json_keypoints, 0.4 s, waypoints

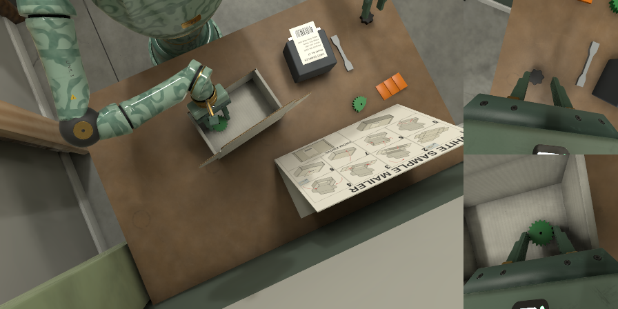R 407 -66 21, 42 4 -91, 7 -100 -1, 50. L 351 497 66, 34 -1 -94, 0 -100 1, 43. Base. Camera 593 -135 1051, -8 5 -100, 50 87 1
{"right": {"points": [356.4, -70.6, 130.1, 404.0, -31.3, 21.5, 409.1, -101.1, 21.0]}, "left": {"points": [310.5, 498.5, 178.5, 351.1, 466.2, 65.9, 351.0, 528.8, 65.3]}, "base": [0.0, 0.0, 0.000]}

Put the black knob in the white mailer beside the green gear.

{"right": {"points": [355.4, -70.0, 135.0, 403.8, -23.4, 26.9, 409.6, -108.2, 26.3]}, "left": {"points": [311.2, 498.3, 178.2, 351.8, 455.6, 65.6, 351.7, 539.1, 64.9]}}
